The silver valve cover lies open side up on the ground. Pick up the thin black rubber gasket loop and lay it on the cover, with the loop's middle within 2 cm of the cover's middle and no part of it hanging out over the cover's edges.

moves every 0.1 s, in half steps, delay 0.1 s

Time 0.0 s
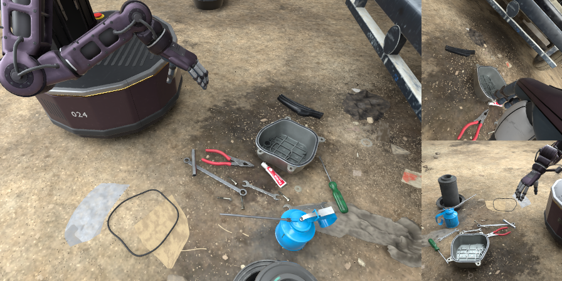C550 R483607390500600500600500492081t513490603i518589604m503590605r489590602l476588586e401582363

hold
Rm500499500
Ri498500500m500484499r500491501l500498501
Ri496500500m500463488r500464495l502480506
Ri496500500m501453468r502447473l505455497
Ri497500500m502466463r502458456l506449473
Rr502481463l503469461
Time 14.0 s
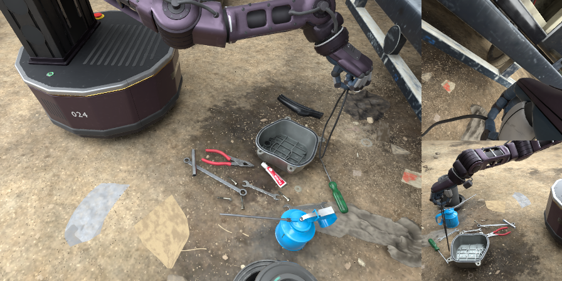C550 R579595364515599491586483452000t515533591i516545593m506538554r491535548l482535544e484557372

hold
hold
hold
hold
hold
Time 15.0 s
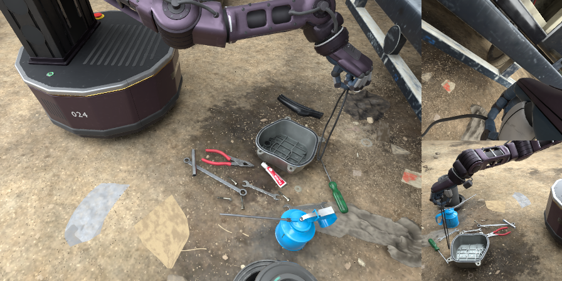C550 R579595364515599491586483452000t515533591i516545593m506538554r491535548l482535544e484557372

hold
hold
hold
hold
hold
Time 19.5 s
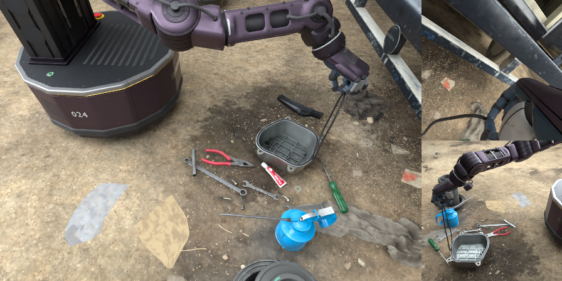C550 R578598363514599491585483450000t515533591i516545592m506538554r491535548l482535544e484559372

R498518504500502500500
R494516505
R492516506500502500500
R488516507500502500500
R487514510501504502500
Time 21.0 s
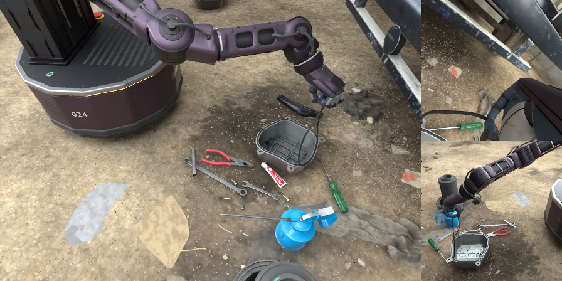C550 R571612368511599492582486445000t515533591i516545592m506538554r491535548l482535544e479567372

R483530511
R479538516501506502500
R476542518502506503500
R472548522502508503500
R470548520502508503500
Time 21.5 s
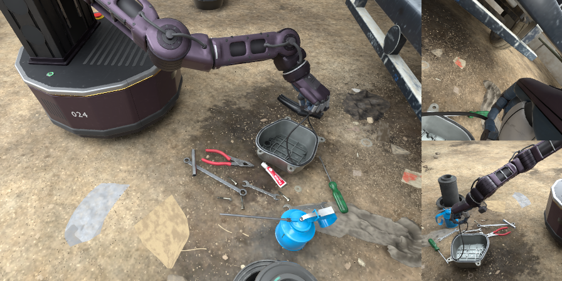C550 R565622372509599493579489440000t514533591i516545592m506538554r491535548l482535544e476573373

R469548522502508503500
R467546523504508505500
R467546523502508503500
R467546523502508503500
R466546524504510505500
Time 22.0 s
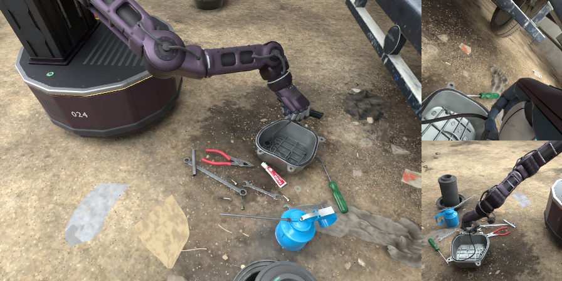C550 R557634378506600495575493435000t514533591i516545592m506538554r491535548l482535544e472580376

R464544525504510505500
R464542525502508503500
R466544524502508503500e486520508
R466546524504510505500e487518510
R467544523504510505500e487518513
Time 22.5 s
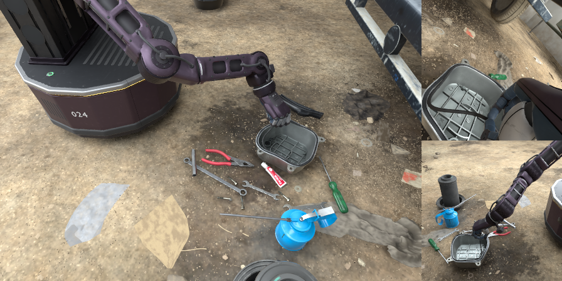C550 R548646384502600498570497428000t514533591i516545592m506538554r491535548l482535544e468585379

R469540522502508503500e487518515
R475536517501506502500
R483526511501504502500
R489518509
hold
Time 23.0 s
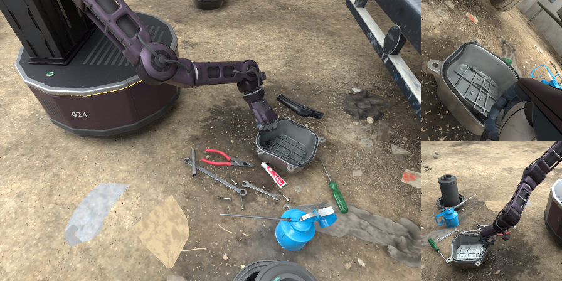C550 R542654388500600500566500425000t514533591i516545592m506538554r491535548l482535544e466589382

R498502501
hold
hold
R505490496
R511480491499498498500
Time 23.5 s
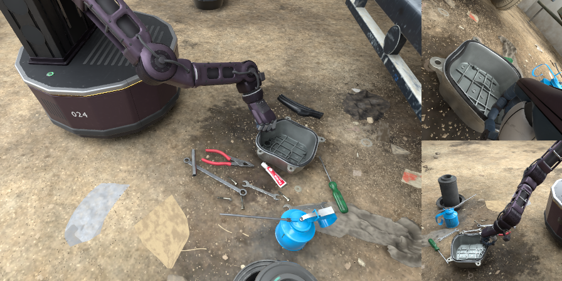C550 R543654388500600500566500425000t514533591i516545592m506538554r491535548l482535544e466589382

R525462483498494497500
R536448477496490495500
R547434469496488495500
R551428465496488495500
R555424463494486495500
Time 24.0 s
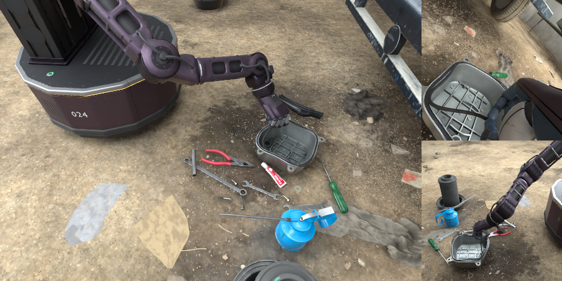C550 R553639381504600497573495432000t514533591i516545592m506538554r491535548l482535544e470583377

R555422463492486493500
R552422462495486494500
R553420464495486494500
R549420465495488494500e525452483
R545420467495488494500
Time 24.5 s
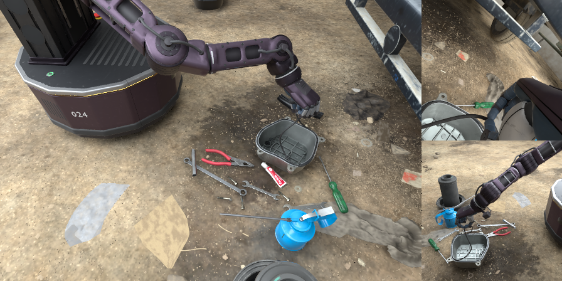C550 R566621372509599493579489440000t514533591i516545592m506538554r491535548l482535544e477573374

R538428473496490495500
R531436478499492496500
R525450483498494497500
R519462485498494497500
R517470489
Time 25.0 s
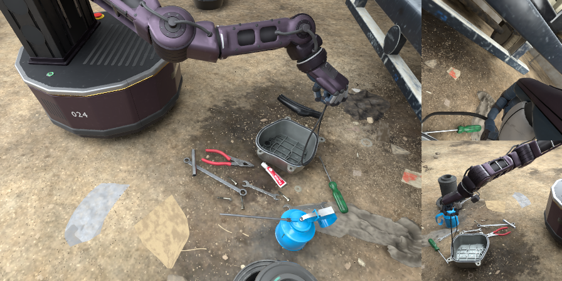C550 R574607366512599492583485447000t514533591i516545592m506538554r491535548l482535544e481565372

R516470488498496497500
R515472491498496497500
R514472492
R511472494499496498500
R508470497
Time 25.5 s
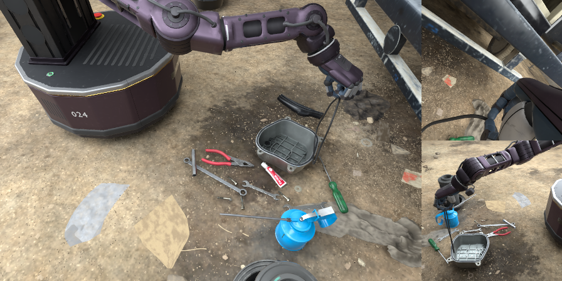C550 R578600364515599491585483450000t514533591i516545592m506538554r491535548l482535544e483560373

R506470498500496500500
R506474501
R504480502500498500500
R502486503
hold
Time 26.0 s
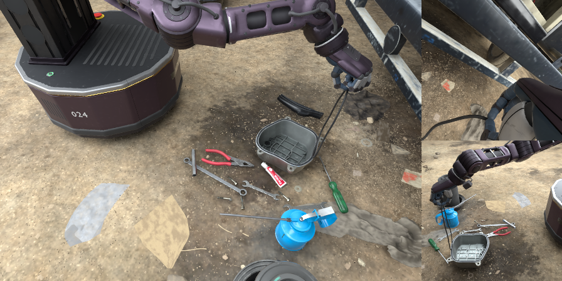C550 R579595364515599491586483451000t514533591i516545592m506538554r491535548l482535544e484558372

hold
hold
hold
hold
R498498501
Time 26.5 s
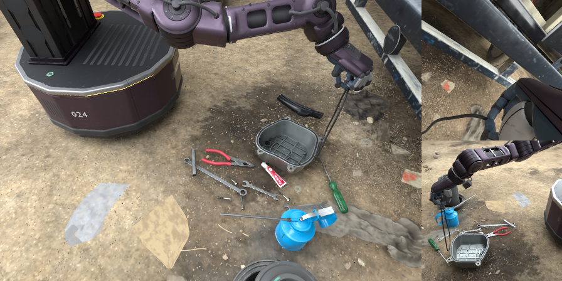C550 R579595364515599491586483451000t514533591i516545592m506538554r491535548l482535544e484558372

hold
hold
hold
hold
hold
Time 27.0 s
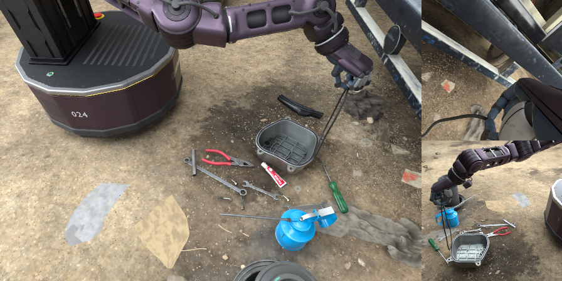C550 R579595364515599491586483451000t514533591i516545592m506538554r491535548l482535544e484558372

hold
hold
hold
hold
hold
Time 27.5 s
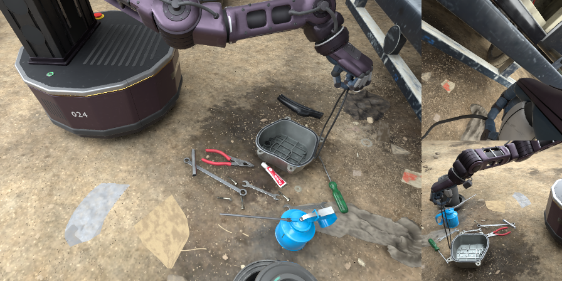C550 R579595364514599491586483451000t514533591i516545592m506538554r491535548l482535544e484558372

hold
hold
hold
hold
hold
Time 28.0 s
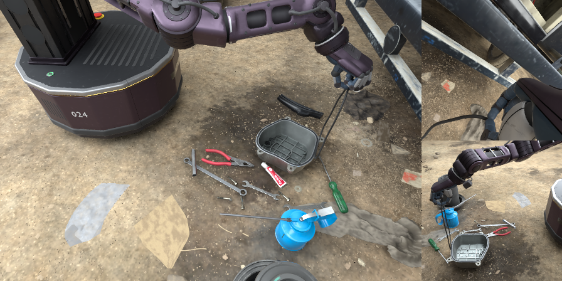C550 R579595364515599491586483451000t514533591i516545592m506538554r491535548l482535544e484558372

hold
hold
hold
hold
hold
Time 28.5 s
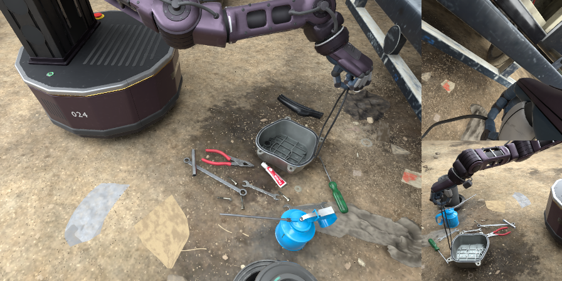C550 R579595364515599491586483451000t514533591i516545592m506538554r491535548l482535544e484558372

hold
hold
hold
hold
hold
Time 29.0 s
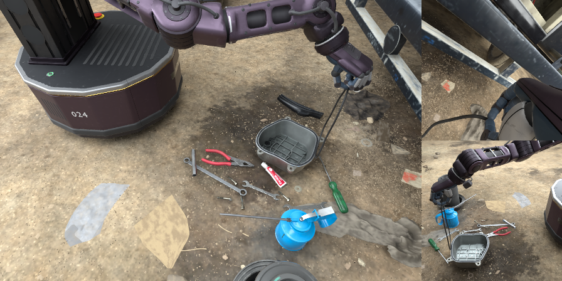C550 R579595364515599491586483451000t514533591i516545592m506538554r491535548l482535544e484558372

hold
hold
hold
hold
hold
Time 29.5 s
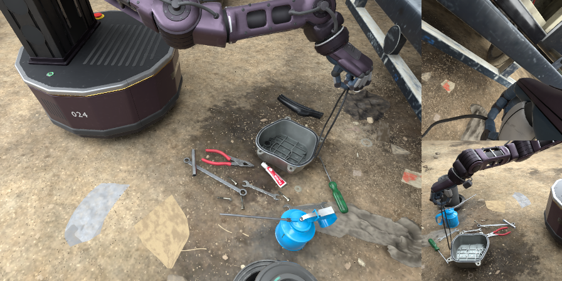C550 R579595364515599491586483451000t514533591i516545592m506538554r491535548l482535544e484558372

hold
hold
R498498501
hold
R496498501500502500500
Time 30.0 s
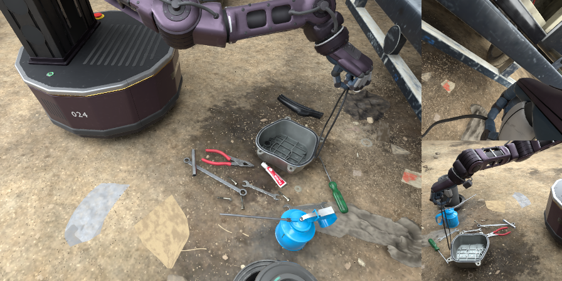C550 R579595364515599491586483451000t514533591i516545592m506538554r491535548l482535544e484558372

R496500501500504500500
R497502500499504498500
R498502501499504498500
R498502501
R497502502500502500500
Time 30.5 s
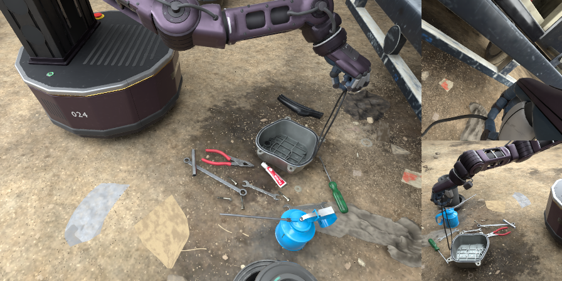C550 R578596364515598491584483448000t514533591i516545592m506538554r491535548l482535544e484559372

R498506501500502500500
R498510501
R498514501
R498518501
R497518502
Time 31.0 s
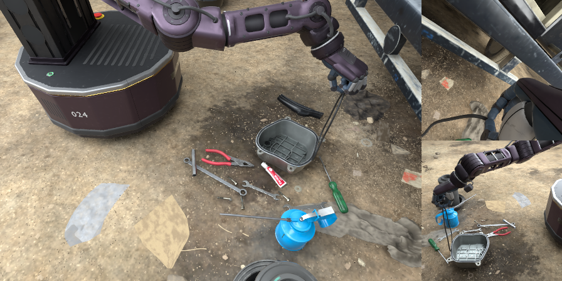C550 R578599364515598491584483448000t514533591i516545592m506538554r491535548l482535544e484560373

R495518504500502500500
R492516506
R491514507501502502500
R488514507501504502500
R487514510501504502500
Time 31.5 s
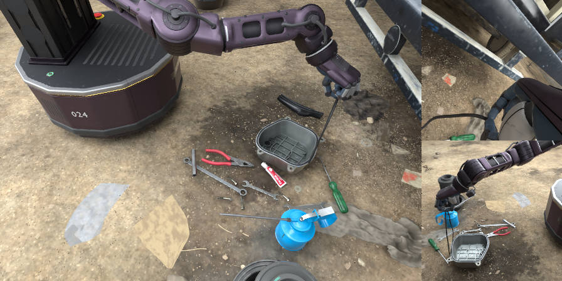C550 R576603365514599491583484446000t514533591i516545592m506538554r491535548l482535544e483563373

R487514510
R489514509501502502500
R489516509
R491516507501504502500
R491516507
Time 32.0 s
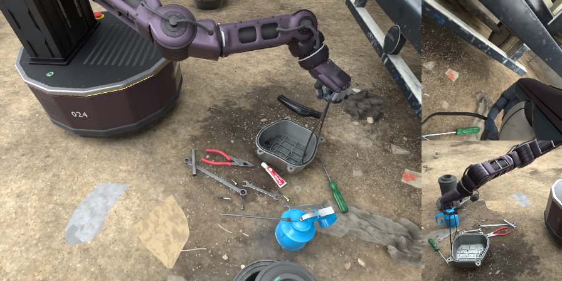C550 R573608367512599492581485444000t514533591i516545592m506538554r491535548l482535544e481566373

R491516507501502502500
R491518507501502502500
R491518507
R487524510501504502500
R483530511501504502500e492512499
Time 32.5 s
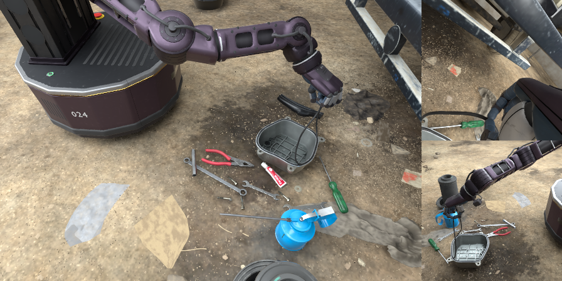C550 R570614370511599493580487441000t514533591i516545592m506538554r491535548l482535544e480568373

R479538516501506502500e490516500
R475542517501506502500
R472548522502508503500
R470548520502508503500
R470548523502508503500
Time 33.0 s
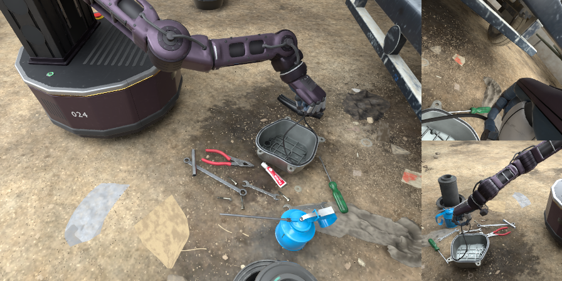C550 R563625374508599494577490437000t514533591i516545592m506538554r491535548l482535544e476574374

R467548523504508505500
R467546523504510505500
R467544523502510503500
R467544526502508503500
R466544524504508505500
